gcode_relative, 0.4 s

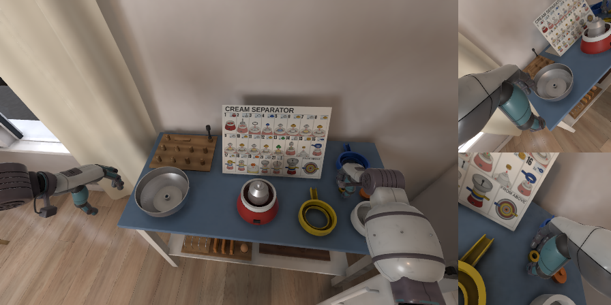R 573 -673 20, -1 0 -100, 96 -27 -1, 40, tips 21 28 153, 34 88 154, 9 88 155. L 520 169 221, 0 0 -100, -87 50 0, 76, tips 21 -9 153, 34 -106 154, 9 -106 154. Base. Camera 147 -222 810, 65 -1 -76, -8 -99 -6

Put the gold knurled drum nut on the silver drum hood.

T1 G91 G1 X0.3 Y-0.1 Z1.8 A0.0 B0.0 C0.0 S32.5
T1 M100 (thumb) -0.1 6.1 0.0
T1 M100 (index) 0.0 -3.1 0.0
T1 M100 (middle) -0.4 -5.2 0.0
T2 G91 G1 X0.0 Y0.0 Z0.0 A0.0 B0.0 C0.0 S77.0
